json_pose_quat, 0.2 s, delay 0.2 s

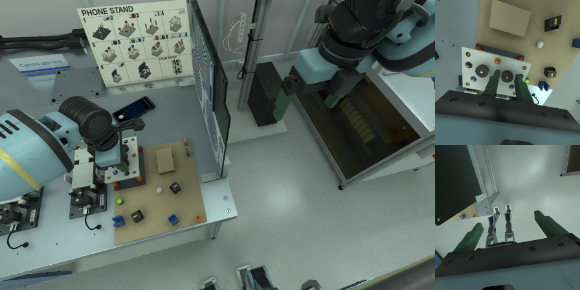R 393 -179 348, 0 0 -100, 0 -100 0, 110. L 508 247 108, -1 0 -100, -100 3 1, 32. Base. Camera 195 80 655, 46 -18 -87, -30 -95 4
{"right": {"position": [0.393, -0.179, 0.348], "rotation": [0.000, -1.000, 0.000, 0.000], "gripper": 0.110}, "left": {"position": [0.508, 0.247, 0.108], "rotation": [0.002, 0.695, -0.719, -0.002], "gripper": 0.032}, "base": [0.000, 0.000, 0.000]}

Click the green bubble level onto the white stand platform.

{"left": {"position": [0.471, 0.271, 0.127], "rotation": [0.000, 0.774, -0.634, -0.001], "gripper": 0.025}}
